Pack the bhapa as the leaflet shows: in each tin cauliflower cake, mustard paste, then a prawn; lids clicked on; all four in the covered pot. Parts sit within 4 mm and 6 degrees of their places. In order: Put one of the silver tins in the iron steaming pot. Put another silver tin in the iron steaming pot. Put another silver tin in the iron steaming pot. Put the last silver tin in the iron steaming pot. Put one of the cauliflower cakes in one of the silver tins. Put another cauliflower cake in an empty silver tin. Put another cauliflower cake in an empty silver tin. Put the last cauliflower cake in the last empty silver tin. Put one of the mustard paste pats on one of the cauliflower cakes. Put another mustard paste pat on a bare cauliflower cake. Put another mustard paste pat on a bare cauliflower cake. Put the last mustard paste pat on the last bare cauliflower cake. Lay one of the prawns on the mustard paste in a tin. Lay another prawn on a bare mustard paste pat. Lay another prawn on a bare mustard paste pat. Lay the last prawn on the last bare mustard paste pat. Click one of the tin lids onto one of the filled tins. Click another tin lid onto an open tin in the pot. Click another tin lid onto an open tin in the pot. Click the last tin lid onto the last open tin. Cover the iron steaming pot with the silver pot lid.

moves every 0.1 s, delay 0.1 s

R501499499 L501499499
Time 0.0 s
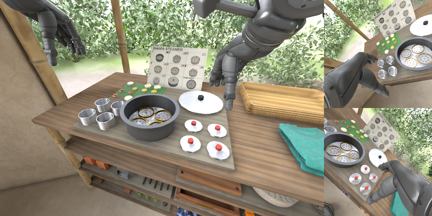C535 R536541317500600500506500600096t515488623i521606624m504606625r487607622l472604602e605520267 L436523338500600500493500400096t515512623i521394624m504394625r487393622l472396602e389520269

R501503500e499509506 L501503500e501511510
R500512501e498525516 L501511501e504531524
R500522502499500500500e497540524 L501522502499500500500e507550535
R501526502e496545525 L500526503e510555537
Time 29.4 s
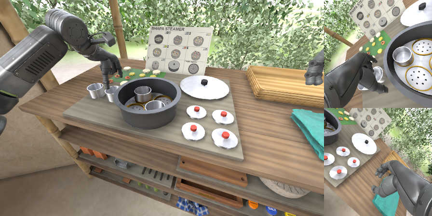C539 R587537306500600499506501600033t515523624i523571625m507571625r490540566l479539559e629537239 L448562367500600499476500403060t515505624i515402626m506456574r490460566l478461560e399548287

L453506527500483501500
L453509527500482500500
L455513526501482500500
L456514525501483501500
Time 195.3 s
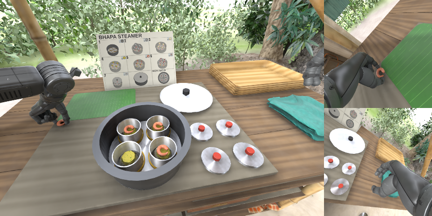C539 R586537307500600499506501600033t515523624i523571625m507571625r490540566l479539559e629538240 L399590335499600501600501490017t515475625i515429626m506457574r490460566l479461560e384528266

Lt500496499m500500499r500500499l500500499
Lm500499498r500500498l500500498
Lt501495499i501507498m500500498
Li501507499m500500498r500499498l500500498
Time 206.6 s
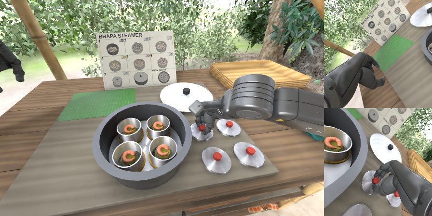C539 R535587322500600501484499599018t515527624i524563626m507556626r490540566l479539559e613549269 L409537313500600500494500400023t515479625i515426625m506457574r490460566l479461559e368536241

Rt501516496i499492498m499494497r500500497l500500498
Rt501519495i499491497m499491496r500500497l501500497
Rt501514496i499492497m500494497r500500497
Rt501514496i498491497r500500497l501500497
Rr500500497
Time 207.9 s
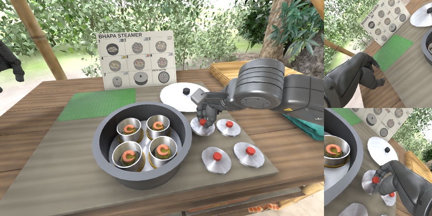C539 R535578322500600501484499599012t515531624i523561625m506554625r490540557l479540552e612545269 L409537313500600500494500400023t515479625i515426625m506457574r490460566l479461559e368536241

R494455498e488474503
R478465497t501516495l500501499
R461477496r500501499
R448490495t501517494i497489496m499494497l500501500
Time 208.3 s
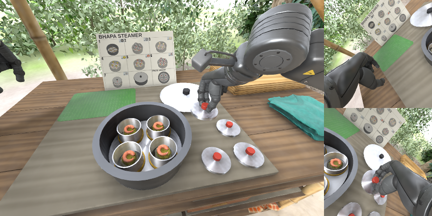C539 R529560322500600500484500599012t515531624i525561625m506554625r490542556l478541551e603534274 L409537314500600500494500400023t515479625i515426625m506457574r490460566l479461559e368536241

R443496494
R442499494500500500500
R445500494
R457503494t502513496i499490496m500496498
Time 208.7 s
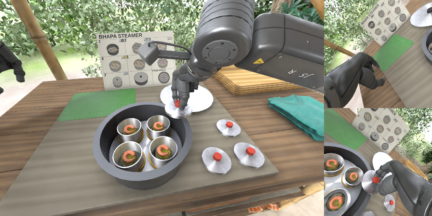C539 R510559320500600500484500599012t514531624i523561625m506554625r490543556l478542551e590530281 L409537314500600500494500400023t515479625i515426625m506457574r490460566l479461559e368536241

R472506496i499490497
R488504498t502514496
Rt502513496
hold
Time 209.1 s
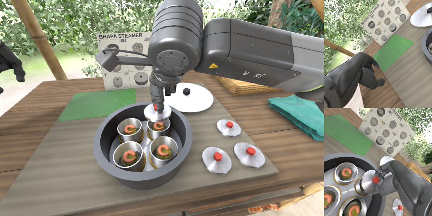C539 R497561319500600500484500599012t515531624i524561625m506554625r490543556l478542551e578528285 L409537314500600500494500400023t515479625i515426625m506457574r490460566l479461559e369536241

hold
hold
R502510499
R503521499
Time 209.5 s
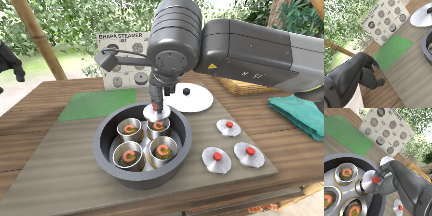C539 R496561319500600500484500599012t515531624i524561626m506554625r490543556l478542551e578528285 L409537314500600500494500400023t515479625i515426625m506457574r490460566l479461559e368536241

R503527499
R502522500
R501517499
R501512499
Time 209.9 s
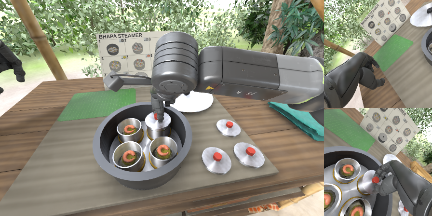C539 R497571319500600500484500599012t515531624i524561626m506554625r490543556l478542551e580534286 L409537314500600500494500400023t515479625i515426625m506457574r490460566l479461559e368536241

R501511499i498489496m500497499
R501513499
R501516498t502515496
R501520499t502518495i498492497m500493496
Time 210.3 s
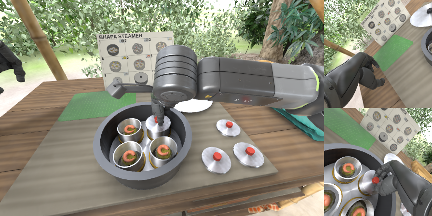C539 R497574320499600502484498599012t514530624i524561625m506554625r490543556l478542551e580535287 L409537314500600500494500400023t515479625i515426625m506457574r490460566l479461559e368536242

R501520499t503520494i498490497m500492496
Rt503520494
R500500502500500500500
hold
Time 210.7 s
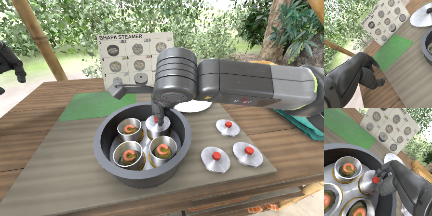C539 R497574321498600501484498599012t514531623i524561625m506554624r490543556l478542551e580536288 L409537314500600500494500400023t515479625i515426625m506457574r490460566l479461559e368537243

R500501501
hold
hold
R500500499 L501499499
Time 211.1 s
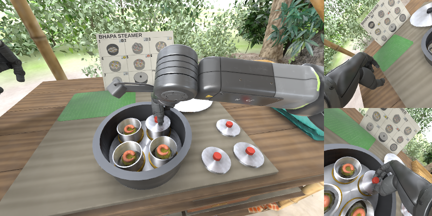C539 R497573320498600501484499599011t514530624i524560625m506553624r490543556l478542551e580535287 L409537314500600500494500400023t515479625i515426625m506457574r490460566l479461559e368536242

R501499499
hold
R501502499
R501507499500500499500
R501512499
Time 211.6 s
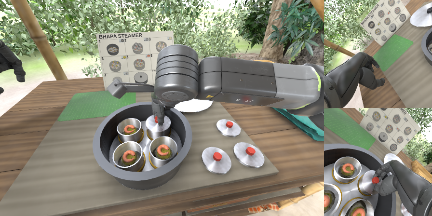C539 R497573320498600501484498599011t514530624i524560625m506553624r490543556l478542551e581535286 L409537314500600500494500400023t515479625i515426625m506457574r490460566l479461559e368536241

R501518499499500499500
R501520499
R501520500498500498500
hold
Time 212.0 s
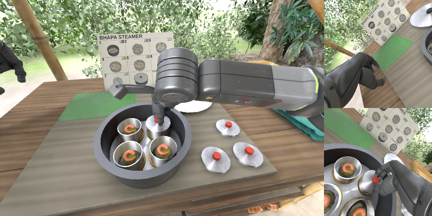C539 R497574321498600502485498599011t514531624i525561625m506554625r490543556l478542551e580536288 L409537314500600500494500400023t515479625i515426625m506457574r490460566l479461559e368537243

hold
hold
R501511500
R501502500
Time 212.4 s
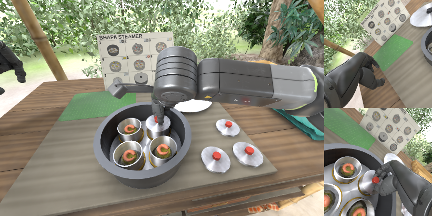C539 R497574321499600501485499599011t514531624i525561625m506554625r490543556l478542551e580536288 L409537314500600500494500400023t515479625i515426625m506457574r490460566l479461559e368537242

R502497501
R503493501
R503493501
hold
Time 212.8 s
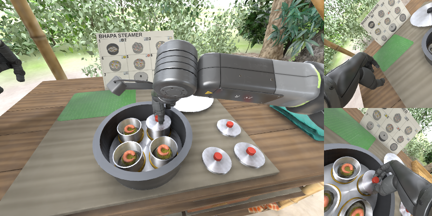C539 R498572320500600500484500599011t515531624i525561626m506554625r490543556l478542551e580534286 L409537314500600500494500400023t515479625i515426625m506457574r490460566l479461559e368536241

hold
hold
hold
R501499498
R500499497
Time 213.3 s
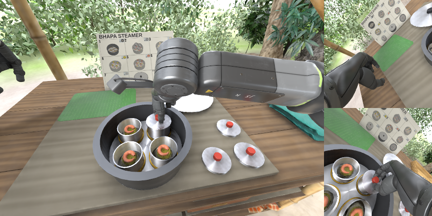C539 R498572320500600500484500599011t515531624i525561626m506554625r490543556l478542551e580534286 L409537313500600500494500400023t515479625i515426625m506457574r490460566l479461559e368536241

R500501497
R500503498
R501504498
R501503499
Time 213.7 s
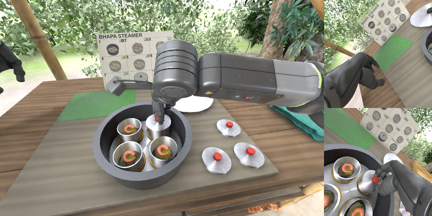C539 R497573320500600500485500599011t515531624i525561626m506553625r490543556l478542551e580534286 L409537313500600500494500400023t515479625i515426625m506457574r490460566l479461559e368536241

hold
hold
hold
Rt501515495i498492497m499494497
Rt500505499i499497499m500498499
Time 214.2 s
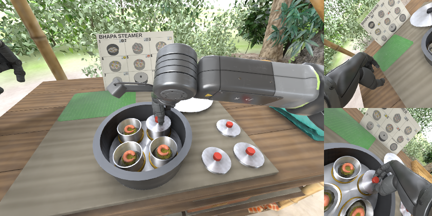C539 R497573320500600500484500599011t515531624i525561626m506553625r490543556l478542551e580535287 L409537314500600500494500400023t515479625i515426625m506457574r490460566l479461559e368536241

Rt500499500i500501500m500501500
R501500499t500499500i500502500m500502500
Rt500499500i500502500m500502500
Rt500498500i500503500m500503500
Rt500495500i500506500m500508500r500499502l500499501
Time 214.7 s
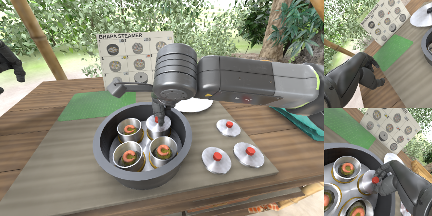C539 R497573320500600500485500599015t515529624i525563625m506555625r490543556l478542551e580535287 L409537314500600500494500400023t515479625i515426625m506457574r490460566l479461559e368536241

Rt500490500i500511500m500518500r500497503l500500503
Rt501489500i499511500m500513500r500498505l500499503
Rt501491500i499508500l501498505
R501498500m500503501r500500503l501499503
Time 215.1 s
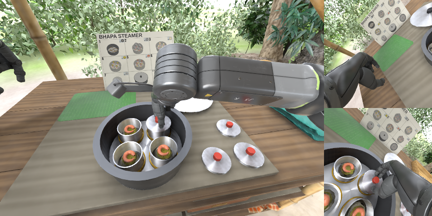C539 R497573320500600500484500599039t515518624i524574625m506569624r490540561l478540555e580535287 L409537314500600500494500400023t515479625i515426625m506457574r490460566l479461559e368536242

R502487500t500504500i500501500r500500506l501499505
R506474500t500509500i500499500m500499500r500500504l501499503
R518469501t500516498i500494500m500495499r500501500l501500500
R533475502t501521495i499490498m500491497r500500497l500500497
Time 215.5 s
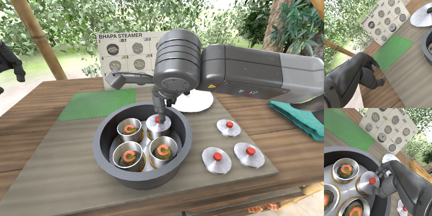C539 R500566320500600500484500599030t516526624i523573625m506568624r490540565l479539559e582531285 L409537314500600500494500400023t515479625i515426625m506457574r490460566l479461559e369536241

R547485504t499497501i500500501m500503501r500500501l500500501
R555494505i501502501m500506502l500500502
R557499505l500500502
R557501504
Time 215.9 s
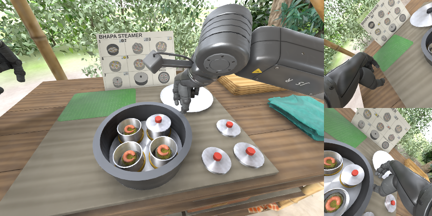C539 R520562322500600500484500599032t515524624i524571626m506571625r490540565l479539559e598534277 L409537314500600500493500400023t515479625i515426625m506457574r490460566l479461559e368536241

R556504504
R555509505
R554514505
R553518505
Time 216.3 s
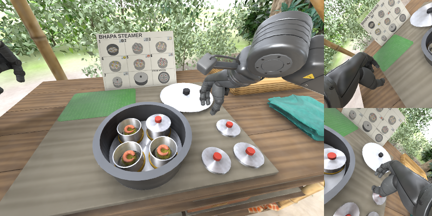C539 R541566324500600500484500599033t514523625i524571626m506571625r490540566l479539559e614541267 L409537314500600500494500400023t515479625i515426625m506457574r490460566l479461559e368536241

R552520504
R548521504e526515469
R533520502
R518520500
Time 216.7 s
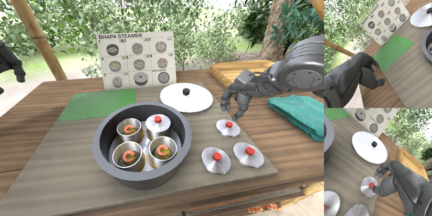C539 R559575327500600500485500599033t514523625i524571626m506571625r490540566l479539559e624548256 L409537314500600500493500400023t515479625i515426625m506457574r490460566l479461559e368537241

R506513499500499500500
R501505500
hold
R500499499
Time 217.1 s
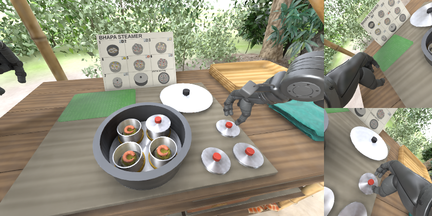C539 R561578327500600500484500599033t514523625i524571626m506571625r490540566l479539559e625550254 L409537314500600500494500400023t515479625i515426625m506457574r490460566l479461559e368537241

hold
hold
R500510500
R499521500
R499524499
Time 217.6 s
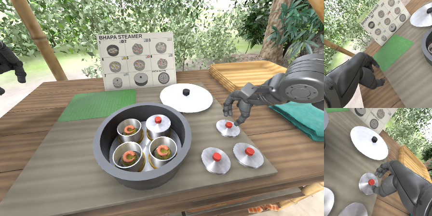C539 R561581327500600500484500599033t514523625i524571626m506571625r490540566l479539559e625550254 L409537314500600500494500400023t515479625i515426625m506457574r490460566l479461559e368537242

R500517499
R501509499
hold
hold
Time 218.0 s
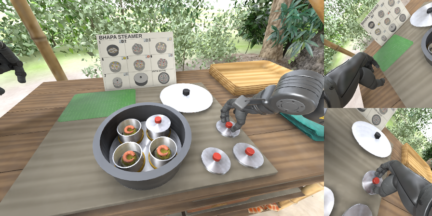C539 R560587327500600500484500599033t514523625i524571626m506571625r490540566l479539559e626553254 L409537314500600500494500400023t515479625i515426625m506457574r490460566l479461559e368537241

hold
Rt501506500i500494500m500495500
hold
Rt500506500i500494500m500494500
Rt500505500i500494500m500495500
Rt500505500i500494500m500494500
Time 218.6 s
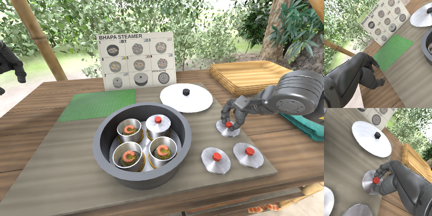C539 R560587327500600500484500599020t515529625i524564626m506565626r490540566l479539559e626553254 L409537314500600500494500400023t515479625i515426625m506457574r490460566l479461559e368537242

Rt500500499m500494500
Rt500500499i499499499m500494499
Rt500506499i499496499m500498499
Rt501516496i499493498m500497498r500500498l500500498
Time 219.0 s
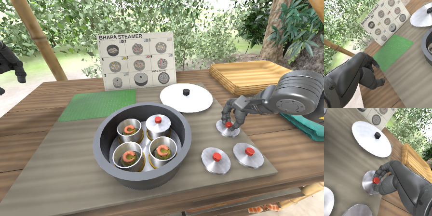C539 R560587327500600500484500599017t515528624i524561626m506559626r490540566l479539559e626553254 L409537314500600500494500400023t515479625i515426625m506457574r490460566l479461559e368537241

Rt502520494i499491497m500495497r500500497
Rt502518495l501500497
Rt502516495i498490497m499494497r500500497
Rr500500497l501501498
